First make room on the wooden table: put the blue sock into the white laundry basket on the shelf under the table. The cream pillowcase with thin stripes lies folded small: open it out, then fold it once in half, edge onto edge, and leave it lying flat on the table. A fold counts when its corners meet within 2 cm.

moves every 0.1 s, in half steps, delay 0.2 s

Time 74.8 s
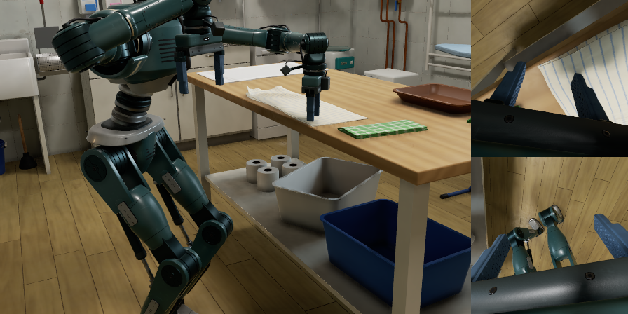C518 R476556555500600500433500425110e419525513 L554596623500600500537500593060e534544696

hold
hold
hold
L504504512500500500460
L508502524500500500460
L510502528500500502460
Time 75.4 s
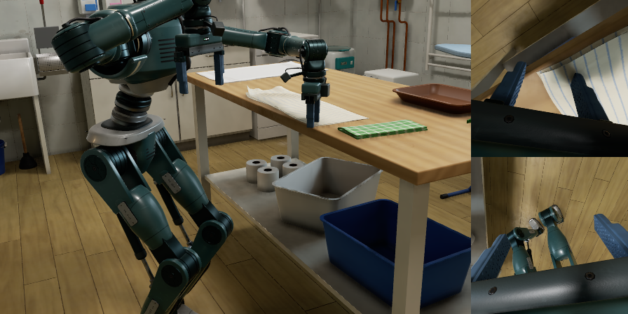C518 R476556555500600500433500425110e419525513 L554600623500600500538500593060e534546696

L508502524500500502460
L508502522500498500490
L508502522500500500490
L506502518500500500490
L504502512500500502490
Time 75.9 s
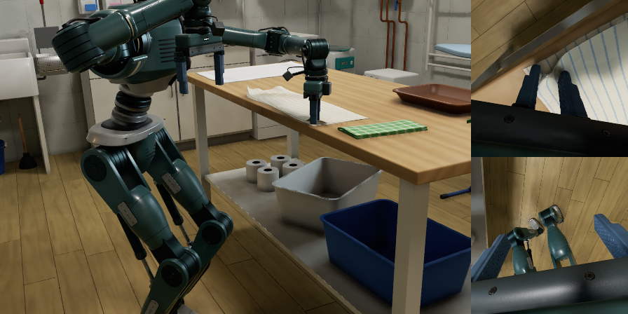C518 R476556555500600500433500425110e419525513 L557600629500600500537500593024e534546702

L502502506500500502492
L500502502500500500493
L500502502500500500493
hold
hold
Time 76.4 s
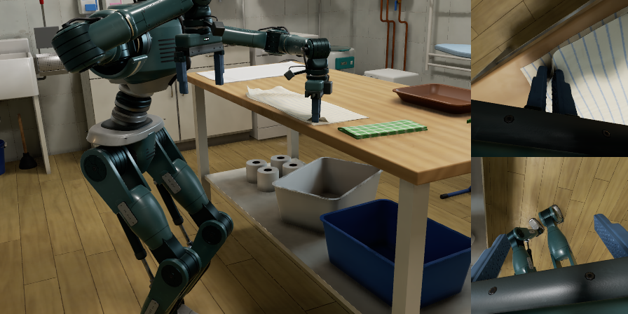C518 R476556555500600500433500425110e419525513 L558600632500600500537500593005e534546704

hold
L506488504502506496500
L514474506506514494495
L522460508506520490500
L526450508508524488500
L528450510508526488500
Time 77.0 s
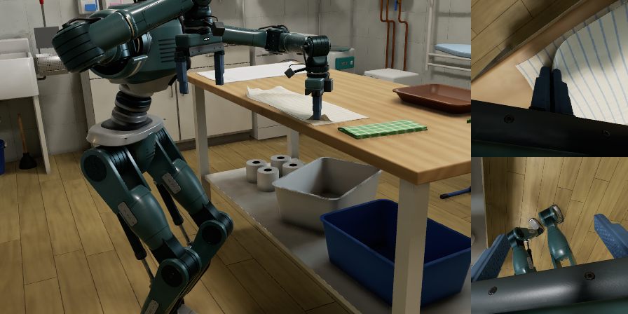C518 R476556555500600500433500425110e419525513 L559597633503600502542498591002e534544703

L526454508508524488500
L520464508506518490500
L514474504504514494500
L508486504
hold
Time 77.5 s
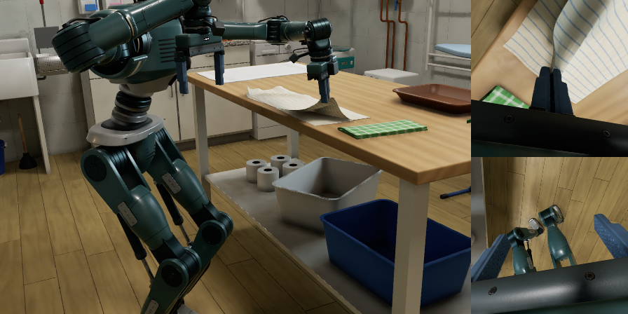C518 R476556555500600500433500425110e419525513 L566584635514599506559486579002e535537703

hold
hold
hold
L514488506502508496500
L530474512504516492500
L542464518506522490500
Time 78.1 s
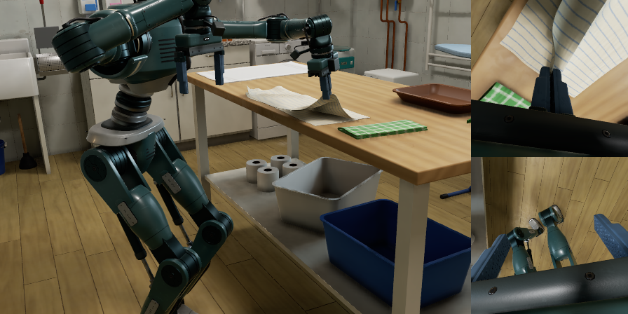C518 R476556555500600500433500425110e419525513 L567582635516598507562484577002e535536703

L550458521508526488500
L556456521510528486500
L558460523510530484500
L560468523508532484500
L562478525508530484500
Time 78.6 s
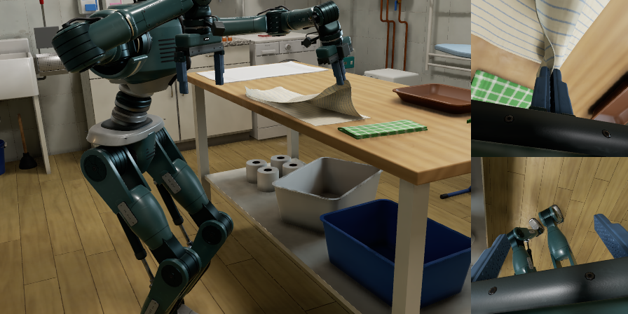C518 R476556555500600500433500425110e419525513 L581571641529595509575472559002e535530704

L560488525510530486500
L558496521510530486500
L560506521508530484500
L560514523508530484500
L560520523508532486500
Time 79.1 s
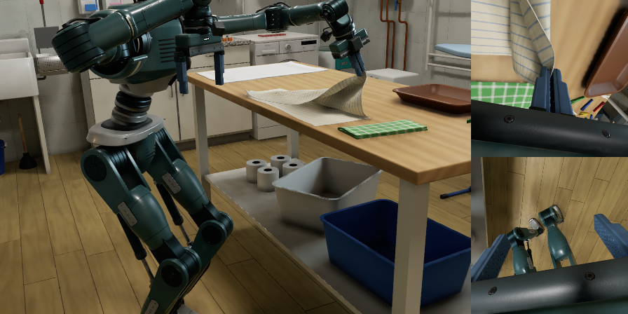C518 R476556555500600500433500425110e419525513 L597567647544589507584456532002e535527707

L558522521510530486500
L556528519508528486500
L556532517508528486500
L554538517508526486500
L552546517506524488500
